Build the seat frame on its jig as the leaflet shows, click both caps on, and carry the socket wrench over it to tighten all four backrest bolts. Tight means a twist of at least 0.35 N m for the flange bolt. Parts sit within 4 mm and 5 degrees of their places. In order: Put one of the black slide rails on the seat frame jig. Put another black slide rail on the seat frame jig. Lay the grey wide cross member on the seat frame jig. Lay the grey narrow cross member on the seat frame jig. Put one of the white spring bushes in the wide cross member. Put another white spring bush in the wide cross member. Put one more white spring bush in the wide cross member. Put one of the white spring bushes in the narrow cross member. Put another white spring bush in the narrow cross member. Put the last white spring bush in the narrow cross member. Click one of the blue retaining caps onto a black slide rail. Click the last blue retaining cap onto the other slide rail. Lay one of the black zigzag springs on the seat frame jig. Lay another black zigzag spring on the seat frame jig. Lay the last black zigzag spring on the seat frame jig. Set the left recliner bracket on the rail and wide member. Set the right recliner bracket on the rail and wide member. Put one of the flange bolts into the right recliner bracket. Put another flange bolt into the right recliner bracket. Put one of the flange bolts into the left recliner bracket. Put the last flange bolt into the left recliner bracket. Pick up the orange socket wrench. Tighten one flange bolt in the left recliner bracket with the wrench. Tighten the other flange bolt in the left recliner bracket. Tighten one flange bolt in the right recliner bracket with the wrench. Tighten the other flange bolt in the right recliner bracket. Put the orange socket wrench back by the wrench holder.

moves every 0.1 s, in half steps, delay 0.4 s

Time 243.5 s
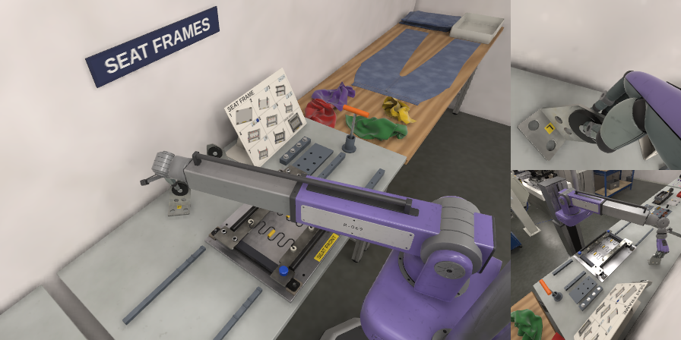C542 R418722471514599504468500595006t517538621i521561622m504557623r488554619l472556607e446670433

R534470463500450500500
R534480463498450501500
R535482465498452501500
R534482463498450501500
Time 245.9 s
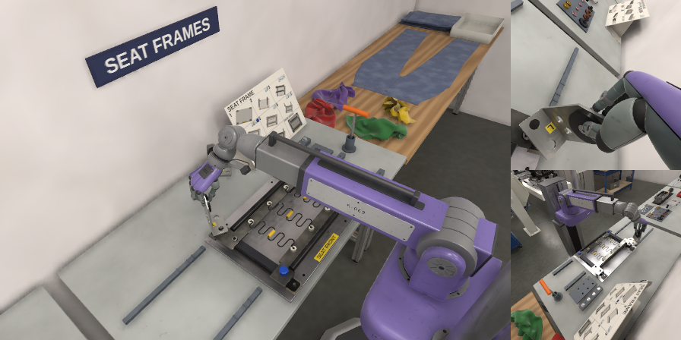C542 R453698430490599512424500435006t517538621i521561622m503556623r488553619l472556607e498650431

R520518482499476498500t501542471m502484491
R511512492499486498500
R507500496
hold
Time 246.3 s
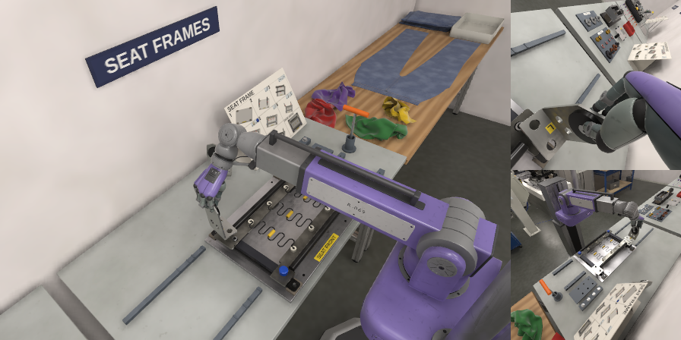C542 R459697423487599508448500415006t517538621i521561622m503556623r488553619l472556607e499649431

hold
hold
R499504498498498496500
R495514496499498494500
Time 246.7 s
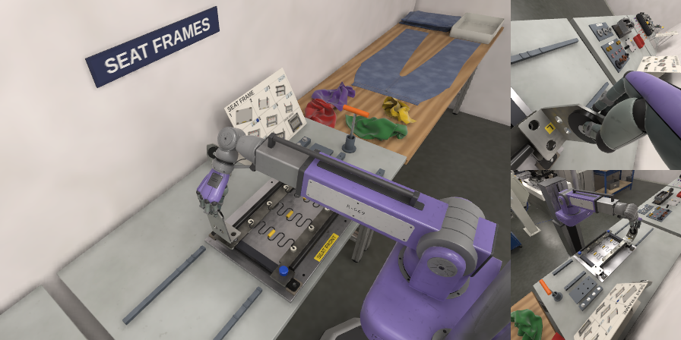C542 R461700421487599507456501410006t517537621i521560622m505557623r488553619l472556607e498651431

R497516499500498496500
R504512503
R506506503
R505498502
